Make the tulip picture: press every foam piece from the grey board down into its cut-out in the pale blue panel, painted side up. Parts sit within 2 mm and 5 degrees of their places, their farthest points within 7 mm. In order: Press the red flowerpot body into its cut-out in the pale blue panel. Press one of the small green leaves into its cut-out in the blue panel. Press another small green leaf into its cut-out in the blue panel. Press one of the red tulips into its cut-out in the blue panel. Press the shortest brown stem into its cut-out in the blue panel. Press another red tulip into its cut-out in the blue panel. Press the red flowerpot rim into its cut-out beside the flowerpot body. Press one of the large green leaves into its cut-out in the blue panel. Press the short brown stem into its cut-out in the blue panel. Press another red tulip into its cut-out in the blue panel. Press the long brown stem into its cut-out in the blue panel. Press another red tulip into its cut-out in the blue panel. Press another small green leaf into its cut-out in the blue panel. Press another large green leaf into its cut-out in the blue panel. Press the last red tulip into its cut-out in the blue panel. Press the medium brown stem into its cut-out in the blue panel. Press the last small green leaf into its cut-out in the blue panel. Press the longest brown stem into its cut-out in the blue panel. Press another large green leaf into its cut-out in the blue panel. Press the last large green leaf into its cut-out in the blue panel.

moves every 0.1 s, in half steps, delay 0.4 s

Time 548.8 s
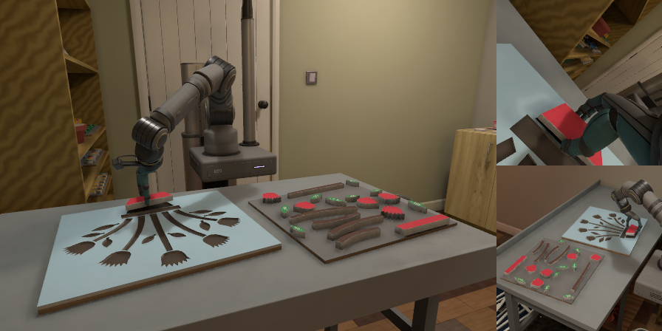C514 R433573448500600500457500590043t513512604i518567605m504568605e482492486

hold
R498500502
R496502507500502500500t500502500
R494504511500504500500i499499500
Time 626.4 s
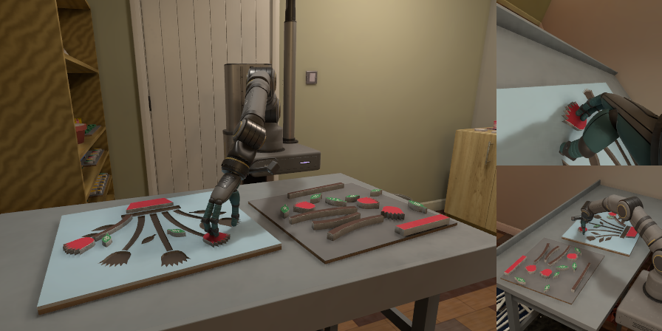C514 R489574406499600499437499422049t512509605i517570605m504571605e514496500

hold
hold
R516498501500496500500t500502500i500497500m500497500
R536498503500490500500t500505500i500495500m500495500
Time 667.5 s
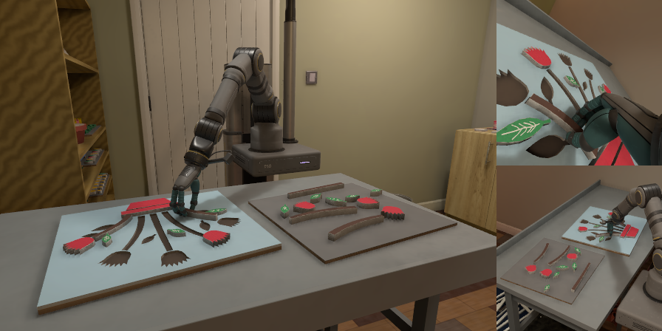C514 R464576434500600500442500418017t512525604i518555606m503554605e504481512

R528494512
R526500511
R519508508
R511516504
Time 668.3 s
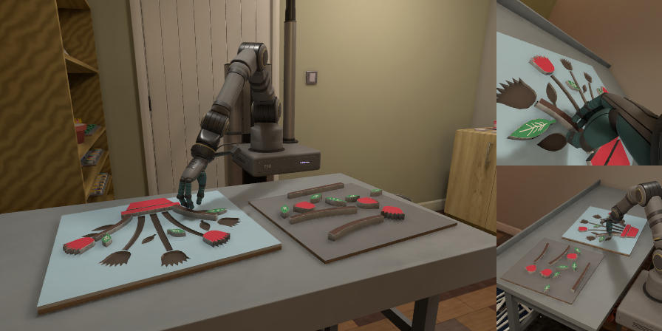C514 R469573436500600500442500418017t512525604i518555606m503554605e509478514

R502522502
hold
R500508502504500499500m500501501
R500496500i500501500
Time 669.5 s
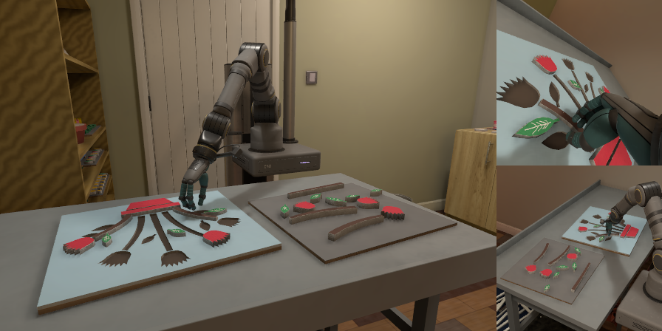C514 R469572436500600500442500418018t512525604i518555605m503555606e509477515

hold
R516500499t500493500i500506500m500506499
R537498497500498500500t500488500i500511500m500511499
R572498496500496500500t500484500i500516500m500516500e538488504
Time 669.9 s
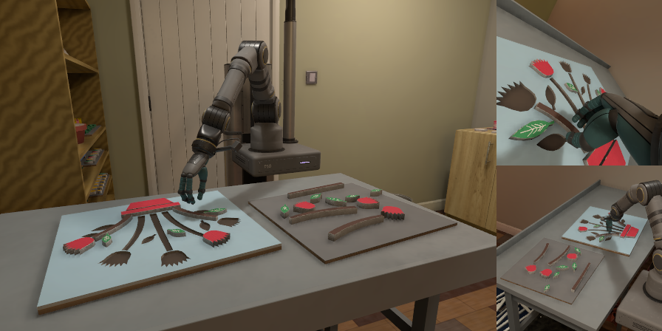C514 R469569436500600500442500418018t512525604i518555605m503555606e508476516

R601496496500494500500t500482500i500517500m500517500e556486505
R626496495500492500500t500484500i500515500m500515500
R644496494500492500500
R652496494500492500500
R654496494500492500500
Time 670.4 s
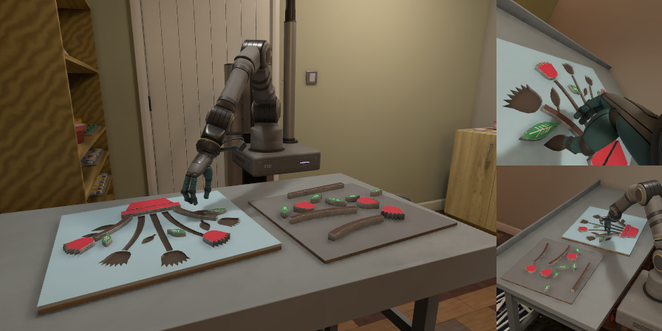C514 R475569435500600500443500418043t512512604i518568605m503568605e513474516

R654496494500492500500
R654496494500490500500
R656496495500490500500
R656496495500490500500
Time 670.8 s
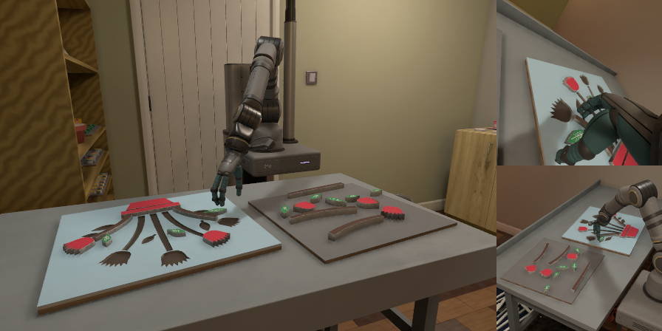C514 R497569434500600500447500415068t512499604i518580605m503580605e527473517

R656496495500492500500
R655496492500492498500
R655496492500492498500
R655496492500490498500
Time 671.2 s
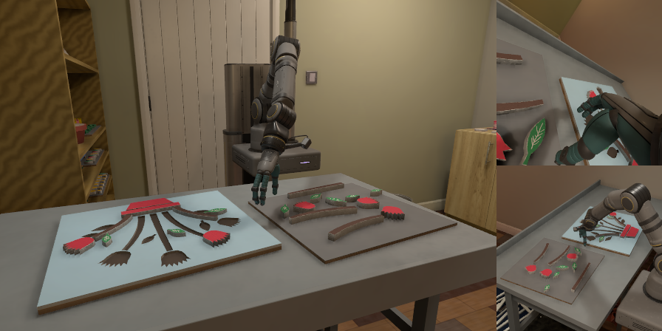C514 R521568433500600500451500413069t512498604i518580605m503580605e539474520

R654496494500490500500
R654496494500490500500
R656502495500490500500e547540491
R654508494500492500500
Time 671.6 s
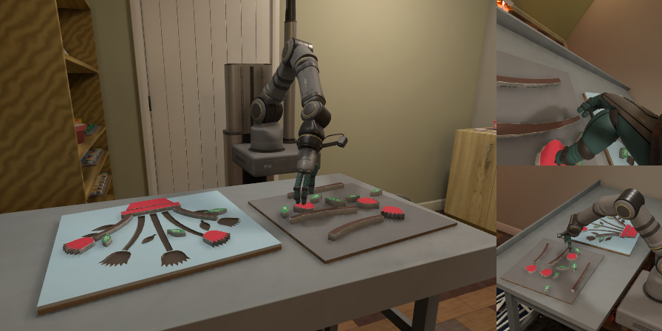C514 R546567432500600500455500411069t512498604i518580605m503580605e548477521

R646518495500492500500
R631526496500492498500
R605530496
R576528499500494498500
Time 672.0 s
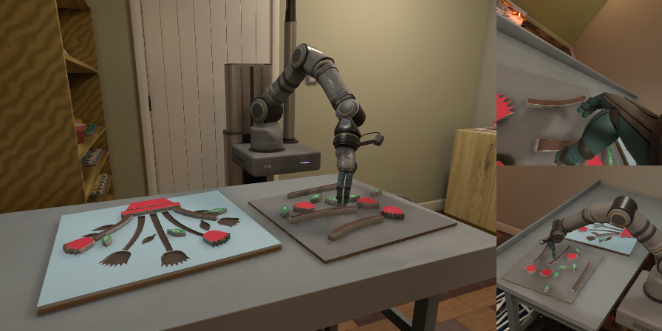C514 R570567431500600500460500408069t512498604i518580605m503580605e556483520

R543520498
hold
hold
hold
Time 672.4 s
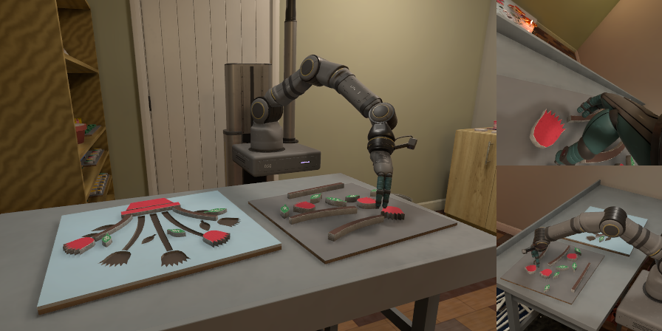C514 R590571430500600501463501407069t512498604i518580605m503580605e562492518

hold
hold
hold
R498506500t500506500i500495500m500495500
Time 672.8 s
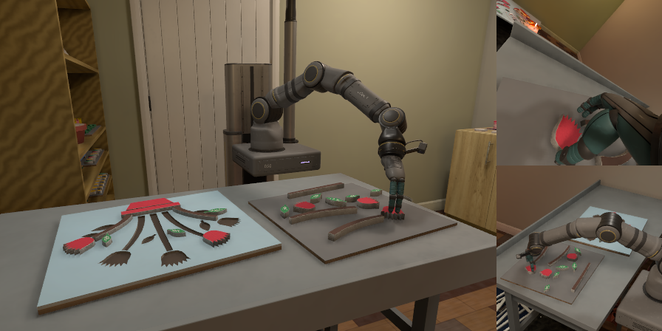C514 R594573430500600501465501406069t512498604i518580605m503580605e563494517

R498514500498500500500
R498522500t500506500i500495500m500495500
R498526500t500506500i500495500m500495500
R498522500t500505500i500495500m500495500
R498516500i500498500m500499500
R498510500t500503500i500499500m500499500
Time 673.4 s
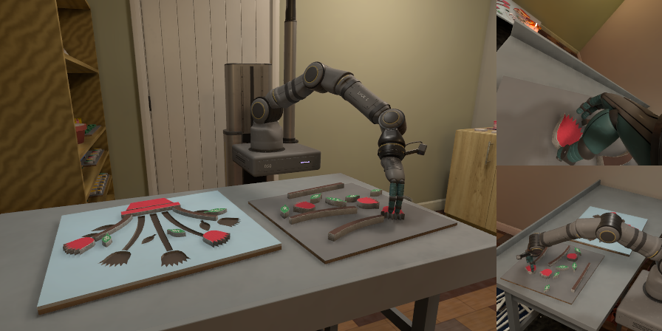C514 R594575430500600500464500407059t512504604i518575605m503575605e564495517

Rt500504500i500499500
Ri500498500
Rm500498500
hold
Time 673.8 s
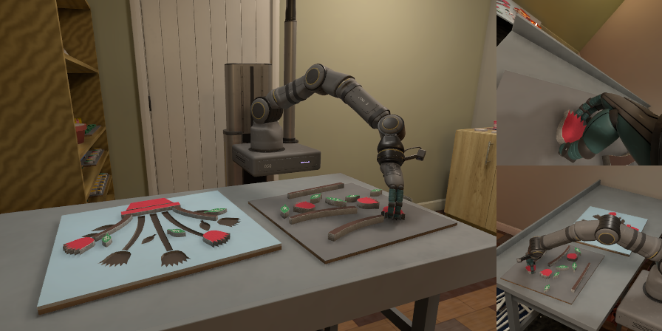C514 R594578430500600500465500407052t512507604i518571605m503572605e565496517

hold
R498490500
R498478500
R498458500
R498444500
R498444500
R498454500
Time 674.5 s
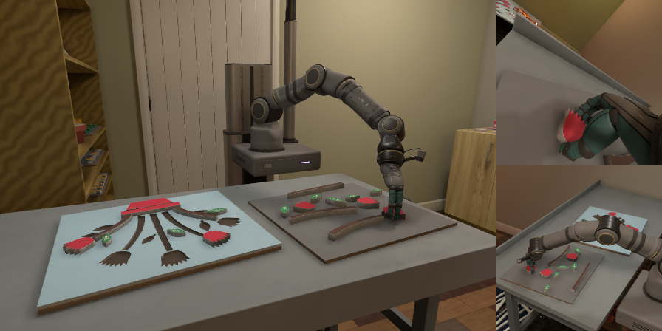C514 R594578430500600500465500406050t512509604i518571605m503572605e564496517

R500470500
hold
hold
hold
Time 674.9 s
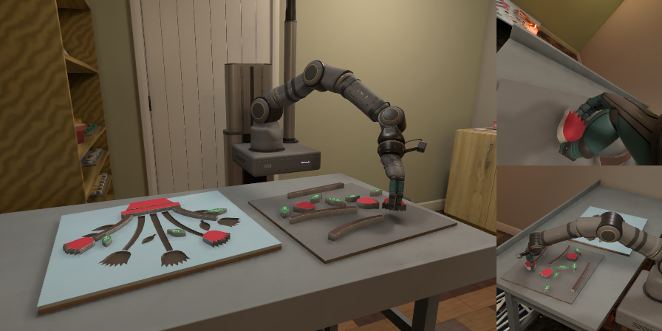C514 R594570430500600500465500406050t512509604i518571605m503571605e563492518

hold
B500499500
B500493500
B500482500
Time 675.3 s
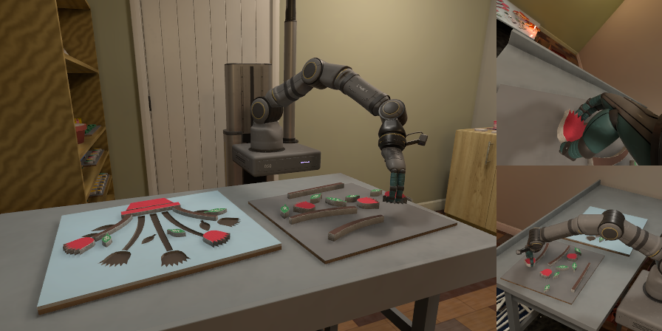C514 R594567430500600500465500407050t513509604i518570605m503571605e563491518

R495500497500500500500 B500468501
B500456501
Ri500498500m500498500 B500446501
B501439501
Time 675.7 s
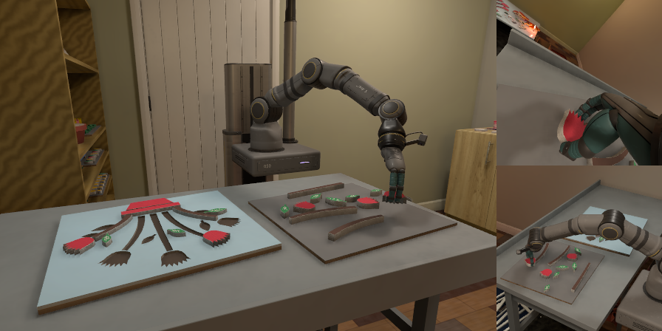C514 R592567430500600500465500406049t513509604i518570605m503571605e560491517

Rt500503500 B501435501
B501435501
Ri500499500 B500438501
Rt500502500m500499500 B500443501
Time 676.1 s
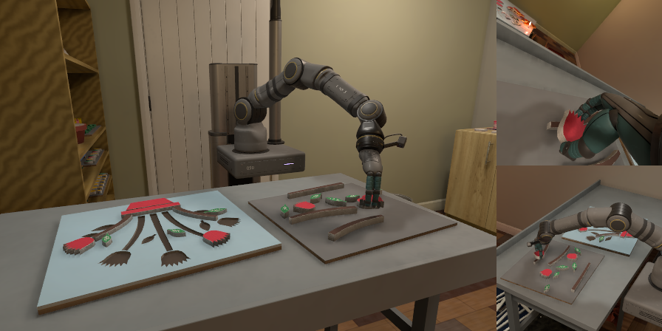C514 R571567423500600500465500406049t513509604i518570605m503571605e540491510

B500451500
Rt500501500 B500461500
Ri500499500 B500474500
Ri501500500 B500488501
